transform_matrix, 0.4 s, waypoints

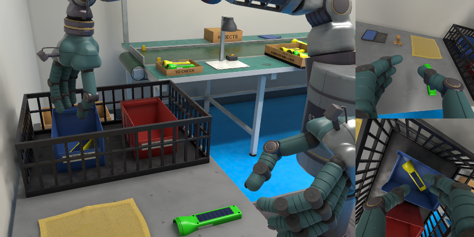R 990 -177 921, 13 -3 -99, 45 -89 9, 56, tips 0 -28 232, 37 36 235, 0 56 235, -37 86 235. L 669 386 917, 84 -18 -52, -6 -97 24, 65, tips 0 23 232, 37 -47 234, 0 -70 234, -37 -86 235. Camera 1023 835 1318, -32 -85 -41, -94 34 1
right matrix: 0.885 0.446 0.133 0.990 0.454 -0.891 -0.029 -0.177 0.106 0.086 -0.991 0.921; gripper: 0.056; thumb: 0.000 -0.028 0.232; index: 0.037 0.036 0.235; middle: 0.000 0.056 0.235; ring: -0.037 0.086 0.235
left matrix: 0.547 -0.062 0.835 0.669 0.168 -0.969 -0.182 0.386 0.820 0.240 -0.519 0.917; gripper: 0.065; thumb: 0.000 0.023 0.232; index: 0.037 -0.047 0.234; middle: 0.000 -0.070 0.234; ring: -0.037 -0.086 0.235

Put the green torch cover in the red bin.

right matrix: 0.883 0.445 0.148 0.966 0.455 -0.889 -0.043 -0.206 0.112 0.105 -0.988 0.996; middle: 0.000 0.057 0.235
left matrix: 0.688 0.138 0.712 0.664 0.276 -0.958 -0.082 0.357 0.671 0.253 -0.697 0.910; gripper: 0.064; index: 0.037 -0.048 0.235
